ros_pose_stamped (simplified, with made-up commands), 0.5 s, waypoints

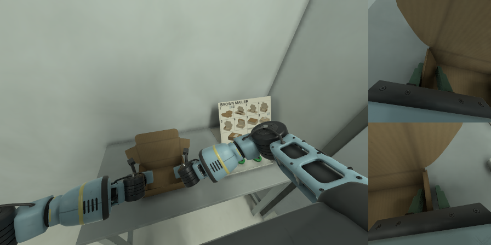R 513 -120 25, 67 -7 -74, 1 -99 11, 30. L 516 95 34, 69 0 -73, -1 -100 0, 33. Base. Head -15 37. Camera 130 -22 627, 77 -20 -61, -25 -97 0
right_pose: {position: {x: 0.5129, y: -0.1201, z: 0.0250}, orientation: {x: 0.932, y: 0.025, z: 0.358, w: 0.049}}
right_gripper: {position: 0.0298}
left_pose: {position: {x: 0.5156, y: 0.0950, z: 0.0336}, orientation: {x: -0.929, y: 0.003, z: -0.369, w: 0.001}}
left_gripper: {position: 0.0328}
base: {forward: 0.0000, left: 0.0000, turn_left: 0.000}
head: {pan: -0.255, tilt: 0.653}

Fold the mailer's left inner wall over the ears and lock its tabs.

right_pose: {position: {x: 0.5148, y: -0.1209, z: 0.0111}, orientation: {x: 0.925, y: 0.021, z: 0.376, w: 0.057}}
left_pose: {position: {x: 0.5177, y: 0.1068, z: 0.0299}, orientation: {x: -0.928, y: 0.003, z: -0.371, w: 0.000}}
left_gripper: {position: 0.0177}
base: {forward: -0.0001, left: -0.0001, turn_left: 0.000}
head: {pan: -0.254, tilt: 0.653}
